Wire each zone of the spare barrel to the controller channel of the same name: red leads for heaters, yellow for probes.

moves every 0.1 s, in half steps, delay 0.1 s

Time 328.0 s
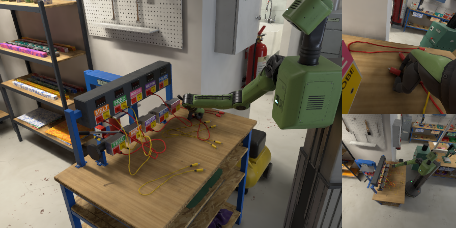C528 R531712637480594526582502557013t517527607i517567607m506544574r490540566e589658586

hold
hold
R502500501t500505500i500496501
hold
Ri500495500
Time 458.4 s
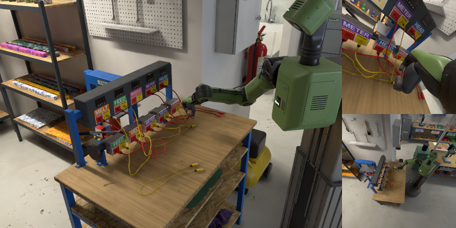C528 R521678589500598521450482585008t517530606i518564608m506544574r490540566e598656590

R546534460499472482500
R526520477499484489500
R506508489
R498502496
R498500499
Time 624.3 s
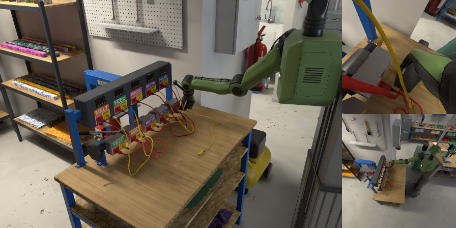C528 R514695629463592485551533580000t518536607i519556608m507545563r489544556e584635579

R488498506
R489500504t504524483
R492498504
hold
hold
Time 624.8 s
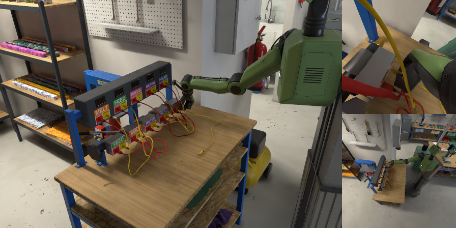C528 R513695629462591485551534579000t518536606i518556608m507545563r489544556e582633579

R491498505
R488496509
R485496509499500502500
R484496510
R484498510
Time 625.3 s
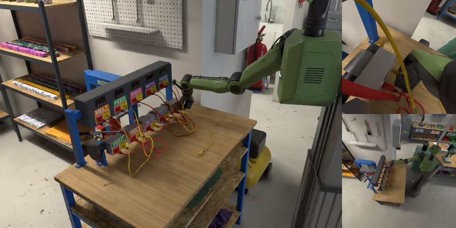C528 R512695630462591484551535579000t518537606i518556608m507545563r489544556e581632580

R485496509
hold
hold
R493498505t503519488i504482487
R499500502t501507497i501493497
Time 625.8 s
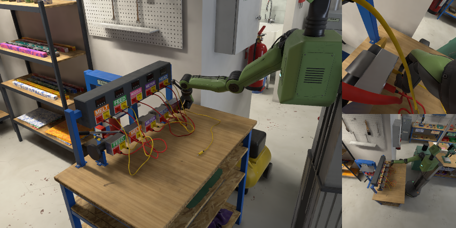C528 R511695630462591484551535579000t518537606i518556608m507545563r489544556e579631580

R500502500t500499500i500501500
R500500500500498500500t500498500i500502500
R507494498501498498500t500496500i499503500
R514484498502500497500t500495501i499504500
R524478501504500495500t500494500i499507499m500499505r500498504
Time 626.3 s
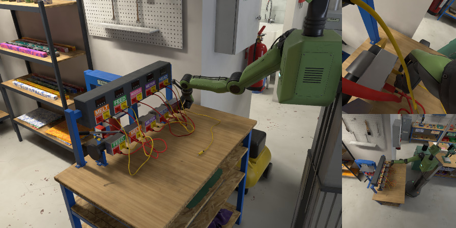C528 R512694630462591485550534580002t518534606i518559609m507545563r489544556e582633580

R532476507507500495500t500496500m500499506r500499505
R537480514507500495500i500503500m500500506r500499505
R541484519509500495500m500500506r501499505
R552484525515494497500m500499505r501499504
R562484525521484499500i500500499m500499504r501498504
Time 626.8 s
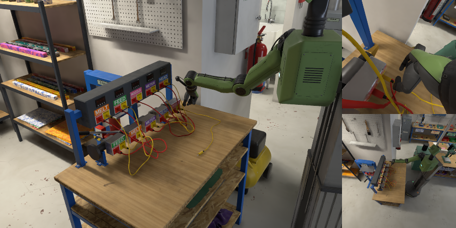C528 R520689633466593490551527581011t518529606i518565608m507544570r490542562e590636582

R559484508524474501500
R553484488526466505500
R545484469525460507500
R539486457522456507500
R537490443519456508500
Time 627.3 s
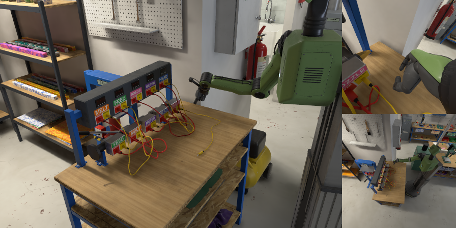C528 R535684634464593502529509595010t518529606i518565607m507543574r490540566e616642585

R539494434515456507500
R539498427512454504500
R543502422510452503500
R548508416506452502500
R553514409502454501500
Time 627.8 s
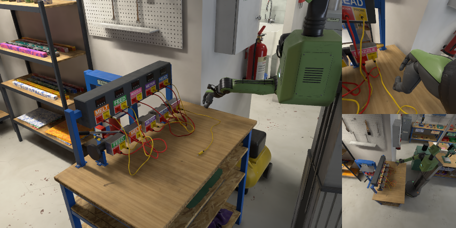C528 R546682617459591499488495599010t518529606i518565607m507543574r490540566e643639587

R554522408497458500500
R556526412493460499500
R559532414489466501500
R560532417486472502500
R554528428486478502500
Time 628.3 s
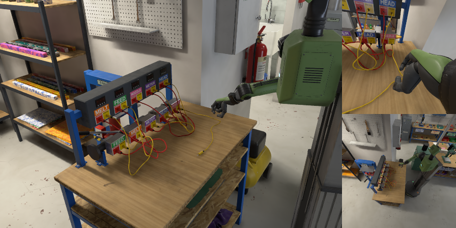C528 R560688594462590481452497588010t518529606i518565607m507543574r490540566e663629587

R546520444488484503500
R529510469492490501500
hold
hold
R500500500
